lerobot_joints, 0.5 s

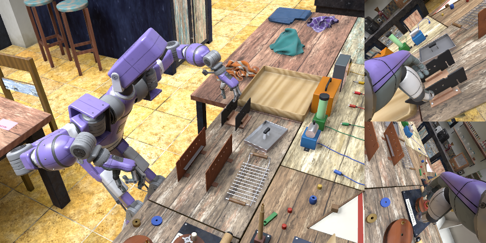R joints 112 104 -53 121 106 -64 -24, 420 -381 243, 28 -16 -95, 75 65 11, 42, tips 15 18 125, 24 75 126, 6 75 125, -10 40 66. L joints 127 104 -85 123 82 -63 21, 420 422 131, 0 0 -100, -100 0 0, 42, tips 15 -18 124, 24 -75 125, 6 -76 126, -10 -40 66. Torso joints 322. Base. Camera 1077 -996 1153, -45 66 -60, 85 51 -8
{"right_j1.pos": 112.0, "right_j2.pos": 103.6, "right_j3.pos": -53.2, "right_j4.pos": 121.5, "right_j5.pos": 106.1, "right_j6.pos": -63.8, "right_j7.pos": -24.2, "right_grip.pos": 44, "right_thumb_x.pos": 14.7, "right_thumb_y.pos": 18.2, "right_thumb_z.pos": 124.6, "right_index_x.pos": 23.8, "right_index_y.pos": 74.8, "right_index_z.pos": 125.7, "right_middle_x.pos": 6.3, "right_middle_y.pos": 75.4, "right_middle_z.pos": 125.2, "right_ring_x.pos": -10.0, "right_ring_y.pos": 40.3, "right_ring_z.pos": 65.9, "left_j1.pos": 126.6, "left_j2.pos": 104.0, "left_j3.pos": -84.6, "left_j4.pos": 122.6, "left_j5.pos": 81.6, "left_j6.pos": -62.8, "left_j7.pos": 21.0, "left_grip.pos": 44, "left_thumb_x.pos": 15.2, "left_thumb_y.pos": -18.3, "left_thumb_z.pos": 124.3, "left_index_x.pos": 23.9, "left_index_y.pos": -75.2, "left_index_z.pos": 125.5, "left_middle_x.pos": 6.4, "left_middle_y.pos": -75.6, "left_middle_z.pos": 125.5, "left_ring_x.pos": -10.0, "left_ring_y.pos": -40.0, "left_ring_z.pos": 66.2, "t1.pos": 321.6, "forward.pos": 0.0, "left.pos": 0.0, "turn_left.pos": 0.0}

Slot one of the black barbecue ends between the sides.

{"right_j1.pos": 112.0, "right_j2.pos": 103.6, "right_j3.pos": -53.2, "right_j4.pos": 121.5, "right_j5.pos": 106.2, "right_j6.pos": -63.8, "right_j7.pos": -24.2, "right_grip.pos": 44, "right_thumb_x.pos": 14.8, "right_thumb_y.pos": 17.5, "right_thumb_z.pos": 124.5, "right_index_x.pos": 24.4, "right_index_y.pos": 74.9, "right_index_z.pos": 125.2, "right_middle_x.pos": 6.7, "right_middle_y.pos": 75.9, "right_middle_z.pos": 125.5, "right_ring_x.pos": -10.0, "right_ring_y.pos": 40.4, "right_ring_z.pos": 65.9, "left_j1.pos": 125.8, "left_j2.pos": 104.4, "left_j3.pos": -85.6, "left_j4.pos": 123.2, "left_j5.pos": 79.9, "left_j6.pos": -60.9, "left_j7.pos": 22.2, "left_grip.pos": 34, "left_thumb_x.pos": 15.2, "left_thumb_y.pos": -23.3, "left_thumb_z.pos": 124.3, "left_index_x.pos": 23.8, "left_index_y.pos": -69.9, "left_index_z.pos": 125.5, "left_middle_x.pos": 6.4, "left_middle_y.pos": -70.3, "left_middle_z.pos": 125.5, "left_ring_x.pos": -10.3, "left_ring_y.pos": -39.9, "left_ring_z.pos": 66.0, "t1.pos": 321.6, "forward.pos": 0.0, "left.pos": -0.1, "turn_left.pos": 0.0}
